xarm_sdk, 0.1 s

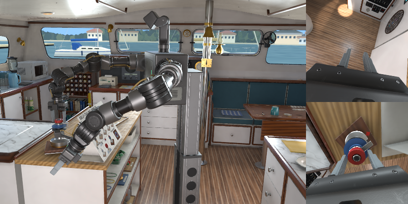R 674 -185 191, 0 0 -100, -95 31 0, 62. L 592 499 193, 63 -11 -76, -17 -99 0, 37. Camera 404 1560 707, -18 -96 -23, -98 18 1
right.set_servo_cartesian([674.1, -185.3, 191.2, 179.9, 0.1, -108.3])
right.set_gripper_position(477)
left.set_servo_cartesian([591.7, 498.7, 192.6, -179.9, -40.1, -9.8])
left.set_gripper_position(286)

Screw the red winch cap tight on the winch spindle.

right.set_servo_cartesian([674.0, -184.8, 190.3, 179.9, 0.0, -79.1])
left.set_servo_cartesian([591.6, 499.1, 191.7, -179.9, -40.0, -9.8])
